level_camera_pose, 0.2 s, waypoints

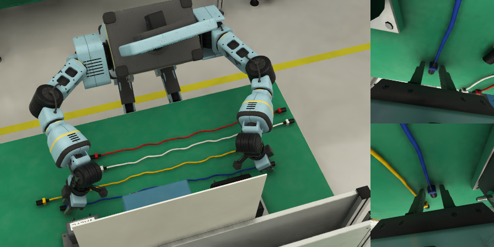R -390 1696 823, -45 88 -11, 24 0 -97, 36. L 329 1696 997, 46 88 12, -23 -1 97, 36. Base. Camera 1712, 1 82 57, 100 -1 0
R403924456455588489524500403036 L582924499546588512477499597036 B500500500

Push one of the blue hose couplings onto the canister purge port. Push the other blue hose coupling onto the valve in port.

R403924456454588489523500403000 L582924499546588512476499597000
